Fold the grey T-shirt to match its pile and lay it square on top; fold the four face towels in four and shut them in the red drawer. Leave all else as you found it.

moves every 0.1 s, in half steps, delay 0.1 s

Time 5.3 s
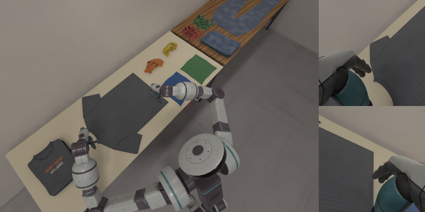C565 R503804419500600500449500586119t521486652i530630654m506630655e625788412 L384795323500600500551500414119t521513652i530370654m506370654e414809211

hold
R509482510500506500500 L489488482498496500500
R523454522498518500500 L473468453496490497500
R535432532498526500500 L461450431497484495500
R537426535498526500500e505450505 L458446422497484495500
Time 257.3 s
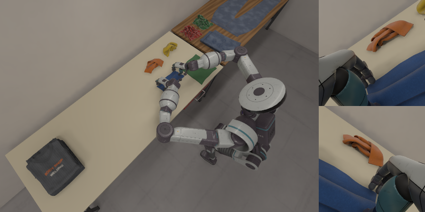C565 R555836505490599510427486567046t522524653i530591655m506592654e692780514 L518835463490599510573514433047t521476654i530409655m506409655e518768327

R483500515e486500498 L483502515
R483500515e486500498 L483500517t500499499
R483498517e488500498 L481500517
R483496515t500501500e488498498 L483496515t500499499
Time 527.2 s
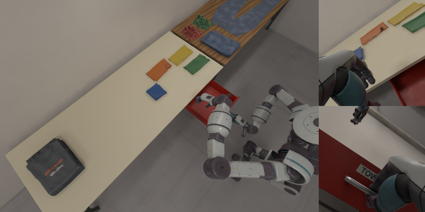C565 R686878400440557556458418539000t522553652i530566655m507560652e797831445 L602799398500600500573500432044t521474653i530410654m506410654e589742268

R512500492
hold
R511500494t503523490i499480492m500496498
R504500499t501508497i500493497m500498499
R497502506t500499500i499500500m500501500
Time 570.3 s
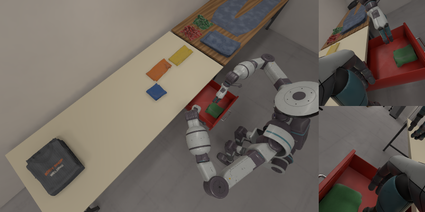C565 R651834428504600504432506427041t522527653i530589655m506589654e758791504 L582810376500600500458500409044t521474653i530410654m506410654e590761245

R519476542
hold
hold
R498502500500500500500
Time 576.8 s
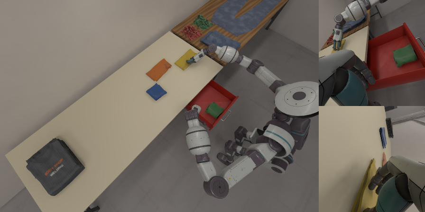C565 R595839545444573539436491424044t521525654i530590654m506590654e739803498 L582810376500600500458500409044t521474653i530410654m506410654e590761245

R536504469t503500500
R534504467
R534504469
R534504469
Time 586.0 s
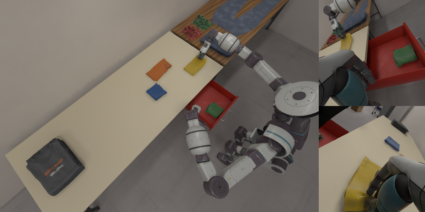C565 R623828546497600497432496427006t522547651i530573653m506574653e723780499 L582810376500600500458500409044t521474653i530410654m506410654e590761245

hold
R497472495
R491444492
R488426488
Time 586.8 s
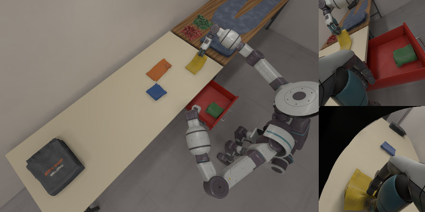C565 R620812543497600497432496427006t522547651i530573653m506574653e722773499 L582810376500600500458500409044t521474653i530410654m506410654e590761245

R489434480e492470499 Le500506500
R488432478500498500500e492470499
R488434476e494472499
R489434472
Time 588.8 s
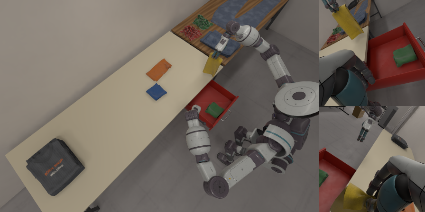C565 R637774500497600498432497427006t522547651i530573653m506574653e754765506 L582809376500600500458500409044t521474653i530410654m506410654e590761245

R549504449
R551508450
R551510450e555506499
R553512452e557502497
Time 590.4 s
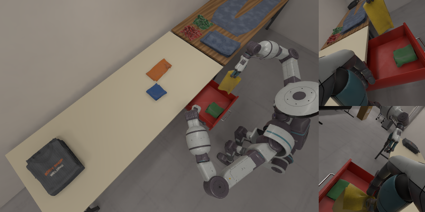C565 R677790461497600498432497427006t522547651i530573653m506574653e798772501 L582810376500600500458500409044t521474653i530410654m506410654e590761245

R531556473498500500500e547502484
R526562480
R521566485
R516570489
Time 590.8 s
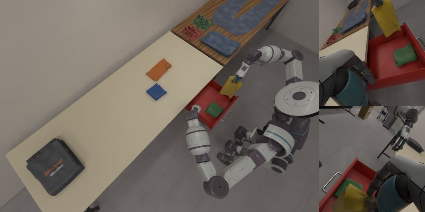C565 R684802455498600498432497427006t522547651i530573653m506574653e807773498 L582810376500600500458500409044t521474653i530410654m506410654e590761245

R512570492
R509570495
R507566497
R505544497
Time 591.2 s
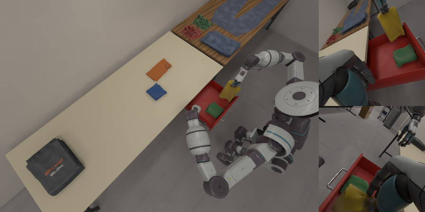C565 R686816453498600497432496427006t522547651i530573653m506574653e812776496 L582810376500600500458500409044t521474653i530410654m506410654e590761245

hold
hold
hold
hold
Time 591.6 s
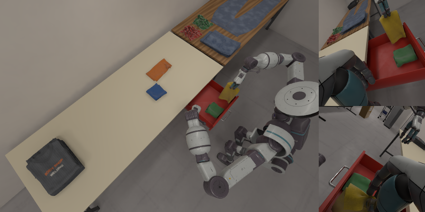C565 R687822453498600497432496426006t522547651i530573653m506574653e813777495 L582810376500600500458500409044t521474653i530410654m506410654e590761245

hold
hold
hold
hold
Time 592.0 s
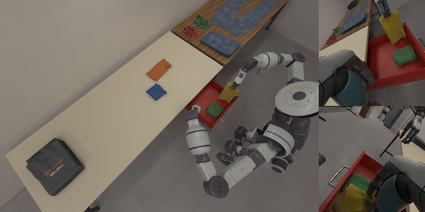C565 R687822453498600497432496426006t522547651i530573653m506574653e813777495 L582810376500600500458500409044t521474653i530410654m506410654e590761245

hold
hold
hold
hold
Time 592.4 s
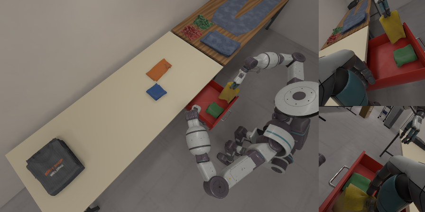C565 R687822453498600497432496426006t522547651i530573653m506574653e813777495 L582810376500600500458500409044t521474653i530410654m506410654e590761245

hold
hold
hold
hold
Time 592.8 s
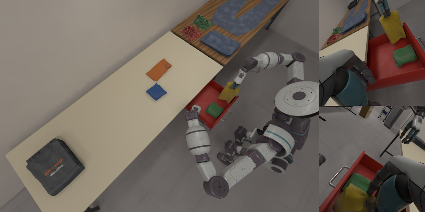C565 R687822453498600497432496426006t522547651i530573653m506574653e813777495 L582810376500600500458500409044t521474653i530410654m506410654e590761245

R505508507
R512514514
R517518519
R517518517
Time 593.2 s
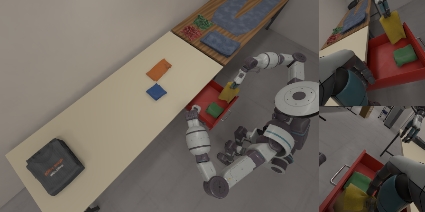C565 R688824455498600497432496426006t522547651i530573653m506574653e815777495 L582810376500600500458500409044t521474653i530410654m506410654e590761245

R515518517
R512520514
R500524502
R484528485
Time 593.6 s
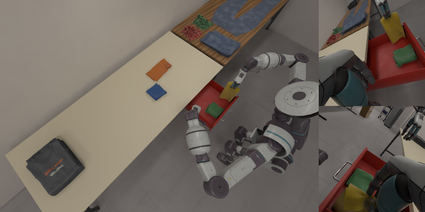C565 R691828458498600497432496426006t522547651i530573653m506574653e819777493 L582810376500600500458500409044t521474653i530410654m506410654e590761245

R476530476e474512512
R476530474
R478528474
R480532474
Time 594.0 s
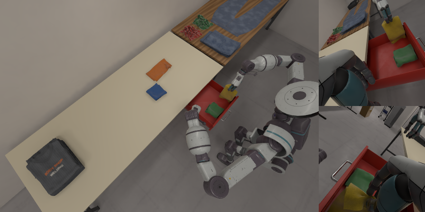C565 R687834453498600497432496426006t522547651i530573653m506574653e814779494 L582810376500600500458500409044t521474653i530410654m506410654e590760245

R478532476
R477532478
R478530476
R478530476
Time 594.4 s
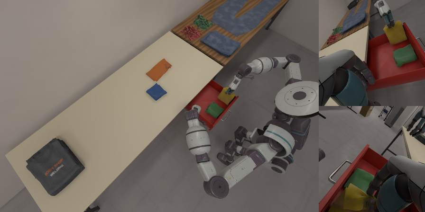C565 R682840448498600497432496426006t522547651i530573653m506574653e808784496 L582810376500600500458500409044t521474653i530410654m506410654e590760245

R478530476
R480532476
R480532476e470516507
R478532476502500500500
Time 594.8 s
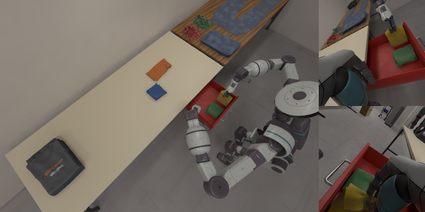C565 R678847443498600497432496426006t522547651i530573653m506574653e803789498 L582810376500600500458500409044t521474653i530410654m506410654e590760245

R475530478
R478530476
R480532476
R480532476
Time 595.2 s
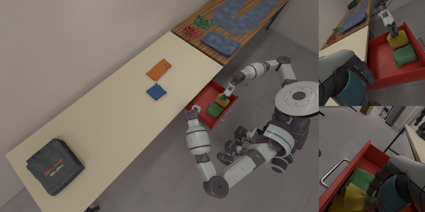C565 R673853438498600498432497426006t522547651i530573653m506574653e796793499 L582810376500600500458500409044t521474653i530410654m506410654e590761245

R478532476
R477532478
R477532478
R481530479
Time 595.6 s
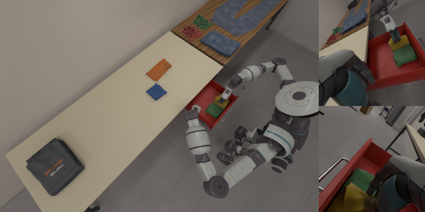C565 R669860434498600498432497426006t522547651i530573653m506574653e790798499 L582810376500600500458500409044t521474653i530410654m506410654e590761245

R489518484
hold
R500500500
hold
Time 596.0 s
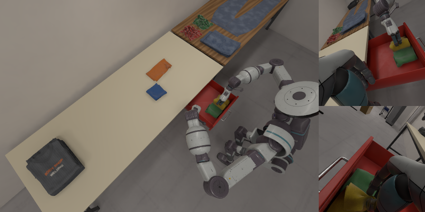C565 R667863431498600498432497426006t522547651i530573653m506574653e786802499 L582810376500600500458500409044t521474653i530410654m506410654e590761245

hold
hold
R509504510505500497500
R517510519508500491500
R520514524510500489500e501486504
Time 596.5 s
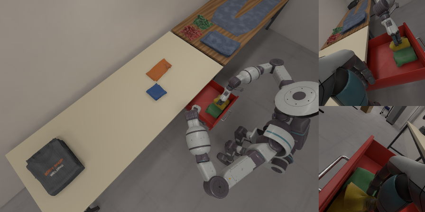C565 R668864432499600500432499426006t522547651i530573653m506574653e786801499 L582810376500600500458500409044t521474653i530410654m506410654e590761245

R521514522512500490500
R521516522514500488500
R519516521514500486500
R519518521515500484500
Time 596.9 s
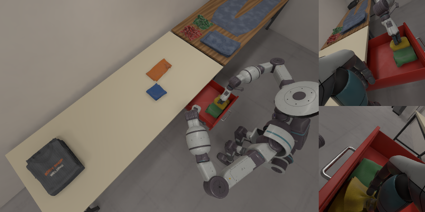C565 R672867437507599508433511427005t522547651i530572653m506574653e787799500 L582810376500600500458500409044t521474653i530410654m506410654e590761245

R519518519517500485500
R519520519517500485500
R517520519517500485500
R517520519517500485500t501505499
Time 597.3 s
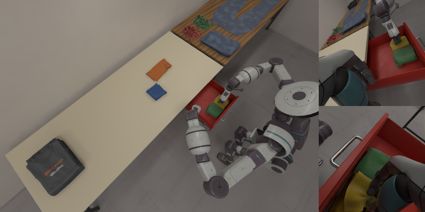C565 R677871442517597519435525429005t521547651i530572653m506574653e784799500 L582810376500600500458500409044t521474653i530410654m506410654e590761245

R515520517517500485500m500499500
R510512512512500490500
Rt501506499m500498500
Ri499495499
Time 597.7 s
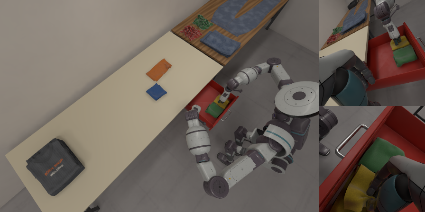C565 R680874446525593528437537432005t521548651i530572653m506574653e780800501 L582810376500600500458500409044t521474653i530410654m506410654e590761245

R500500498t501506498
Rt501507498i500494499m500498500
hold
Ri500494498m500497499
Rt501507498
R503502505
R509504510500500498500i500494498
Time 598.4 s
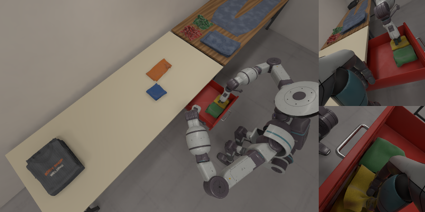C565 R680874445525593528437538432003t521548652i530571654m506572653e780800501 L582810376500600500458500409044t521474653i530410654m506410654e590761245

R512506512503500496500
R512510512
R509514510502500498500
R507516507
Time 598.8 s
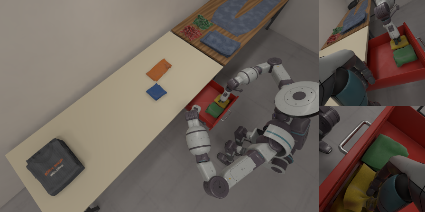C565 R682875448527592529438539432003t521548652i530571654m506572653e781800500 L582810376500600500458500409044t521474653i530410654m506410654e590761245

R505518505500500502500
R503520505497500504500t501508498e512498500
R502516502
hold
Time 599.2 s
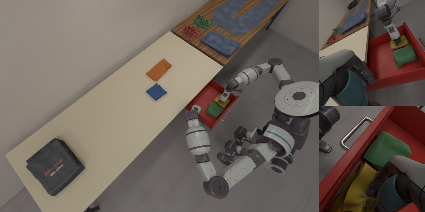C565 R683878448525593528437538432002t521548652i530570654m506571653e783800500 L582810376500600500458500409044t521474653i530410654m506410654e590761245

R502510502m500499500
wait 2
R503508505t501507498i499496499
R505508507t501502499i499499500m500501501
R507506509t500494501i500505501m500505502
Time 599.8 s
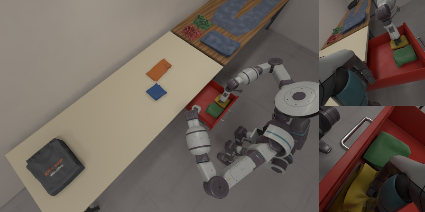C565 R683878448525593528437538432002t521548652i530570654m506570653e783800500 L582810376500600500458500409044t521474653i530410654m506410654e590761245

R509506510t500493501i500507501m500506502
R509504508500500500500t501493501
R507504507t500491500i500510501m500509501
R503496505t500489500i500513501m500513501
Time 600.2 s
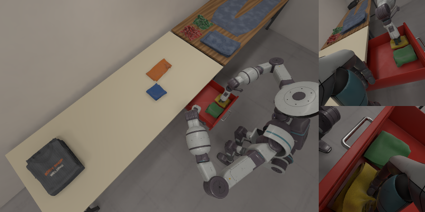C565 R684878450525593528437537432013t521540653i530574654m506574654e785799500 L582810376500600500458500409044t521474653i530410654m506410654e590761245

R500484500t500492500i500515501m500515501
R497474495t500496500i500514501m500513501
R495470495i500510500
R495468495i500505500
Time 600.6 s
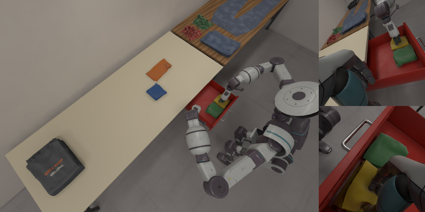C565 R684874449525593528437537432037t521531653i530589655m506590655e786798500 L582810376500600500458500409044t521474653i530410654m506410654e590761245

R495466495i500498500m500496500
R490454496496500501500i500493500m500494500
R480434501491500507500t500501500i500493500m500494500
R471420505488500510500e503466507
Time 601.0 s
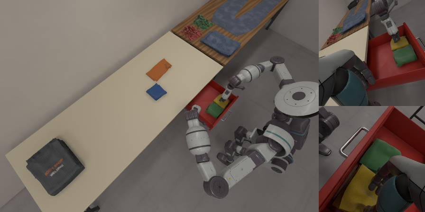C565 R682866449524593526437536431035t521531653i530587654m506586655e784796501 L582810376500600500458500409044t521474653i530410654m506410654e590761245

R470416511488500510500t500499500i500501500m500499500
R471418515488500510500t500499500i500500501
R472418522488500512500i500501500m500501500
R471420528488500512500t500498500m500502500
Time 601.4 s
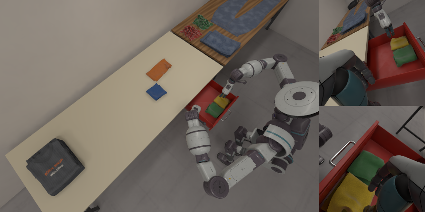C565 R676849451517597519435525429034t521531653i530586655m506585655e785790502 L582810376500600500458500409044t521474653i530410654m506410654e590761245

R470422534486500512500t501500500i500499500m500501500
R471426538486500510500t500497500i500502500m500503500e506476503
R470426544488502510500e504476503
R478446535490502509500e502484502
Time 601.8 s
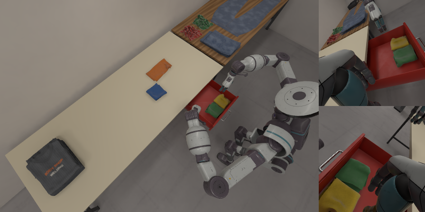C565 R669833457509599510433513427037t521529653i530586655m506587655e787785503 L582810376500600500458500409044t521474653i530410654m506410654e590761245

R489476516i500501500
R497496504
hold
hold
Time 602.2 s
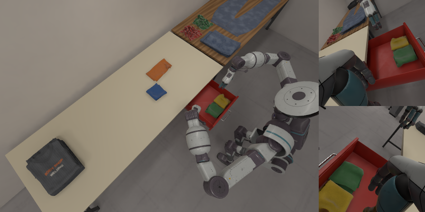C565 R667828461506600506432509427040t521528653i530588655m506588655e787783503 L582810376500600500458500409044t521474653i530410654m506410654e590761245

B500501500
B500504500
B501508500
B502512500
B503517500
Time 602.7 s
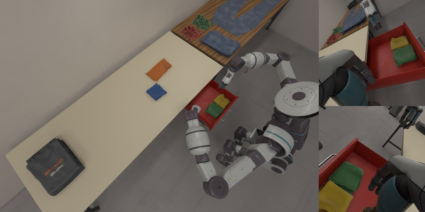C565 R666828460506600506432509427040t521528653i530588655m506588655e786783502 L581809375500600500458500409044t521474653i530410654m506410654e589761244

B503521500
B504524499
B504527499
B505530499
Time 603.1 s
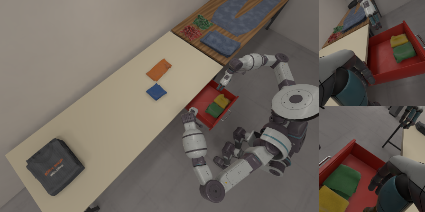C565 R660828455506600506432509427040t521528653i530588655m506588655e780783497 L574810370500600500458500409044t521474653i530410654m506410654e583761239

B505533500
B506535500
B506537500
B506539499
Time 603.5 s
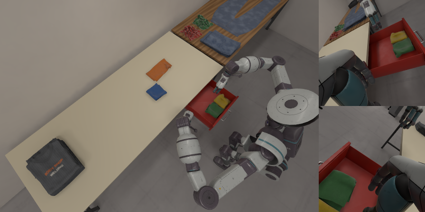C565 R649828446506600506432509427040t521528653i530588655m506588655e770783489 L564810362500600500458500409044t521474653i530410654m506410654e573761231

B506540499
B506541499
B506541500
B506541500
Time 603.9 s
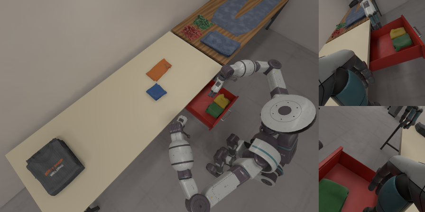C565 R637828436506600506432509427040t521528653i530588655m506588655e757783478 L551810352500600500458500409044t521474653i530410654m506410654e560761221

B507540499
B507539499
B506537499
B505535500
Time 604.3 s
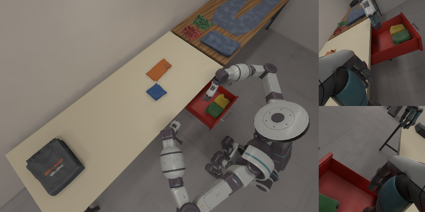C565 R624828426506600506432509427040t521528653i530588655m506588655e745783468 L538810342500600500458500409044t521474653i530410654m506410654e546761211

B505533500
B505531500
B504528499
B504525499
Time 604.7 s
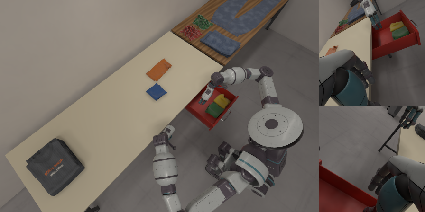C565 R613828417506600506432509427040t521528653i530588655m506588655e734783459 L527810333500600500458500409044t521474653i530410654m506410654e535761202

B503521500
B503517500
B502513500
B502510500
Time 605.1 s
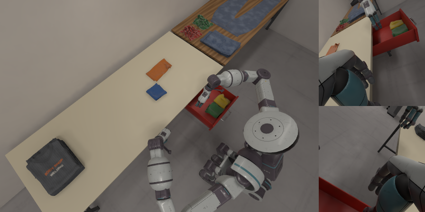C565 R606828411506600506432509428040t521528653i530588655m506588655e727783453 L520810328500600500457500410044t521474653i530410654m506410654e528761196

hold
B503503500
B509506499
B519514499
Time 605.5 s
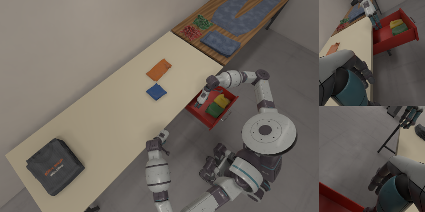C565 R604828410506600506432509428040t521528653i530588655m506588655e724783452 L518810326500600500457500410044t521474653i530410654m506410654e526761195

L494504501500500500500 B530521500
B540528500
B547532500
B551535499
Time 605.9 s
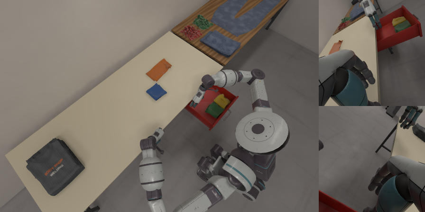C565 R591828412506600506432509428040t521528653i530588655m506588655e712783454 L505809328500600500457500410044t521474653i530410654m506410654e513761197

B552535500
B551535500
B547533500
B541529499
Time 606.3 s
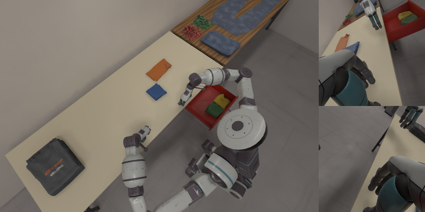C565 R566828416506600506432509428040t521528653i530588655m506588655e687783457 L480810332500600500457500410044t521474653i530410654m506410654e487761201

B533523499
B524516500
B513508500
hold
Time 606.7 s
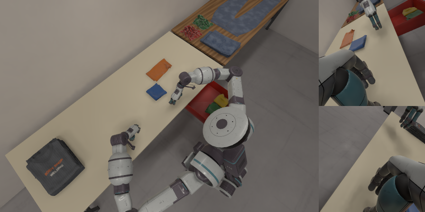C565 R548828418507600506431509428040t521528653i530588655m506588655e669783460 L462810335500600500457500410044t521474653i530410654m506410654e470761203

hold
hold
hold
hold
